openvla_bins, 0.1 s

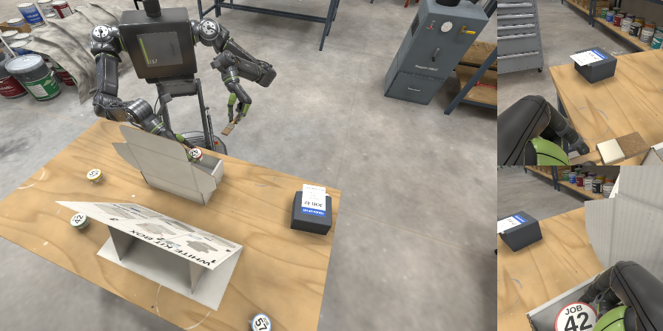R -188 -40 838, 59 32 74, 32 75 -58, 29, tips 14 16 124, 14 74 125, 6 45 63, -10 43 56, -22 42 51. L -52 -174 910, -27 93 26, -90 -34 27, 2, tips 17 -34 125, 16 -55 125, 6 -45 63, -11 -43 56, -22 -42 51. Base. Camera 767, 1 -62 -78

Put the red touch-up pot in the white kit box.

128 129 128 128 128 128 35 128 128 128 128 128 128 128 128 128 128 128 128 128 128 128 128 128 128 128 128 128 0 128 128 128 128 128 128 128 128 128 128 128 128 128 128 128 128 128 128
